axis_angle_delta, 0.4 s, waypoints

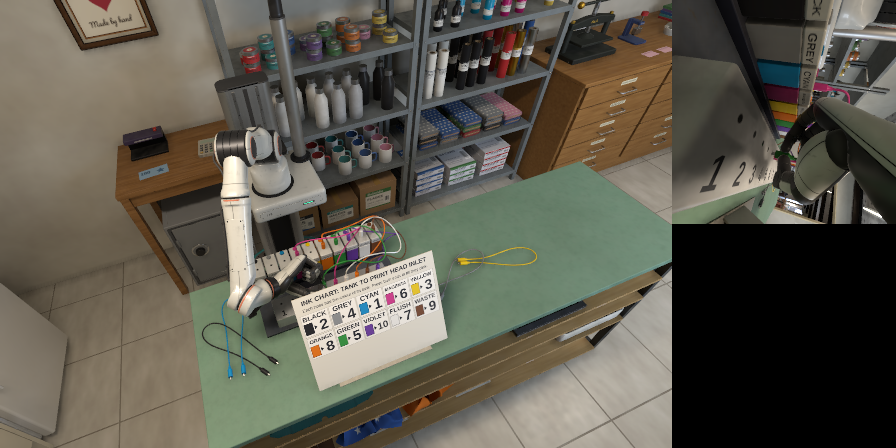R 564 39 933, 31 79 -53, -92 38 3, 0, tips 23 53 154, 26 79 157, 9 64 89, -14 61 79, -31 59 72. Base. Camera 1254 -115 1960, -66 20 -73, 36 93 -7

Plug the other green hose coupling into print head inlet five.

position: 0.0 -0.1 -0.9; rotation: -0.77 -0.31 0.55 0.3; thumb: 0.5 2.3 -1.3; index: 0.5 -2.3 -1.6; middle: 0.0 0.0 0.0; ring: 0.0 0.0 0.0; little: 0.0 0.1 -0.1
